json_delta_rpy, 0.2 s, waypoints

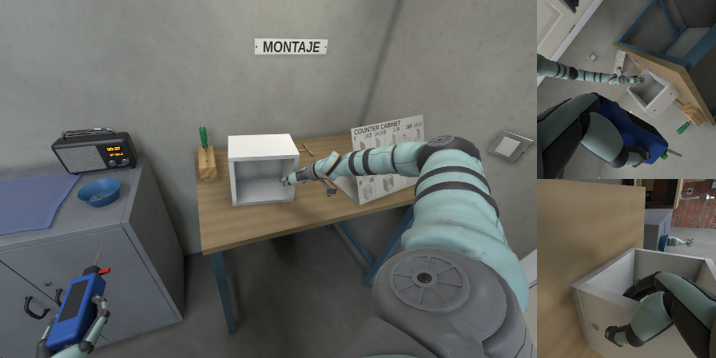R 527 -527 85, 61 -38 -70, 44 89 -10, 40, tips 13 13 104, 18 65 106, 4 65 105. L 397 96 177, 94 -35 0, 35 94 0, 37, tips 16 -12 104, 18 -61 106, 4 -61 105. Base. Head -38 35. Camera 92 -55 582, 61 -50 -61, -61 -79 3

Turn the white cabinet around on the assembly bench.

{"right": {"position": {"x": -6.5, "y": 3.8, "z": 8.0}, "rotation": {"roll": -0.1, "pitch": -0.1, "yaw": -0.2}, "thumb": {"thumb_x": 0.6, "thumb_y": 0.2, "thumb_z": 0.2}, "index": {"index_x": -0.1, "index_y": -0.3, "index_z": -0.5}, "middle": {"middle_x": 0.0, "middle_y": 0.1, "middle_z": 0.0}}, "left": {"position": {"x": -0.1, "y": 0.7, "z": 0.5}, "rotation": {"roll": 0.0, "pitch": 0.2, "yaw": 0.0}, "grip": 0.28, "thumb": {"thumb_x": -0.1, "thumb_y": -18.0, "thumb_z": -3.0}, "index": {"index_x": -0.8, "index_y": 15.4, "index_z": -3.9}, "middle": {"middle_x": 0.0, "middle_y": 8.9, "middle_z": -3.6}}, "base": {"forward": 0.3, "left": 0.4, "turn_left": 0.0}, "head": {"pan": 0.3, "tilt": 0.0}}
